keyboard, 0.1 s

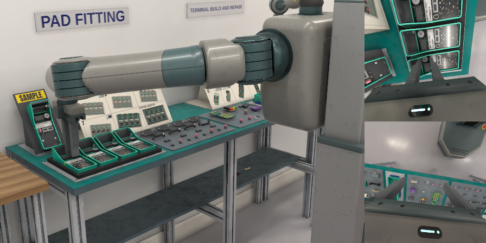R 377 357 1840, 0 100 0, -72 0 -70, 128. L -369 533 1404, 0 100 0, 68 0 -73, 29. Base. Camera 572, 0 30 96, 100 1 0

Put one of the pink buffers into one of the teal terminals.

L> r6 z5
